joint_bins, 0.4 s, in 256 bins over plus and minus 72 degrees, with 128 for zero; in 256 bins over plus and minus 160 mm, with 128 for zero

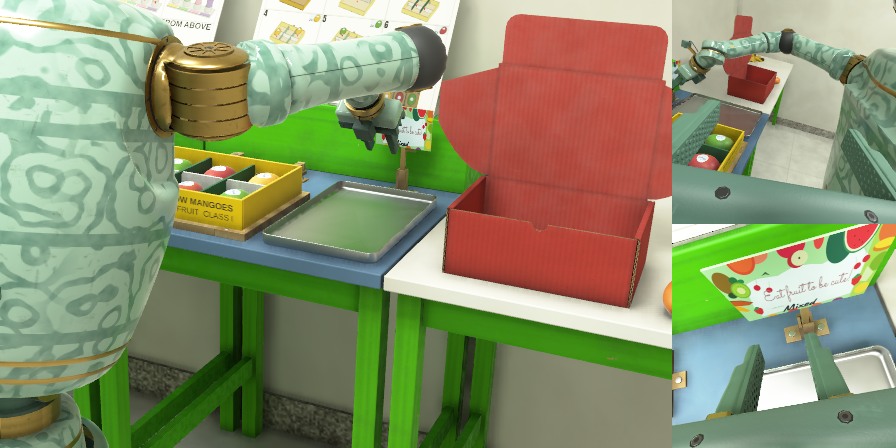R joints 111 44 -112 83 -138 57 51, 728 -313 883, 67 -10 -73, -14 -99 0, 38. L joints 31 42 22 134 -76 94 -54, 346 195 1117, 2 -100 -7, -100 -2 0, 110. Torso joints 216. Base. Camera -939 -695 1334, 91 25 -34, 28 -96 4

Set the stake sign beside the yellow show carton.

125 131 130 120 130 119 123 81 128 128 128 128 128 128 128 255 128 128 128 128
